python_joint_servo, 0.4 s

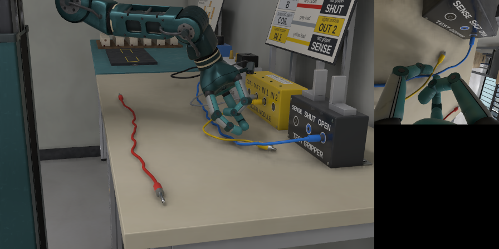R joints 31 -9 97 21 -66 60, 390 -196 864, 34 -57 -75, -35 -82 46, 22, tips 0 -17 146, -19 -11 99, -17 10 153. Torso joints 821. Base. Camera 65 -1067 1145, 21 93 -29, 98 -22 1
arm.servo_j([0.534, -0.159, 1.697, 0.361, -1.159, 1.043])
arm.gripper.move(0.022)
arm.move_thumb(0.000, -0.017, 0.146)
arm.move_index(-0.019, -0.011, 0.099)
arm.move_middle(-0.017, 0.010, 0.153)
torso.move(0.821)
base.move(0.000, 0.000, 0.000)

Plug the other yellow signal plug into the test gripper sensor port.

arm.servo_j([0.596, -0.119, 1.643, 0.405, -1.192, 0.914])
arm.move_index(-0.018, -0.011, 0.099)
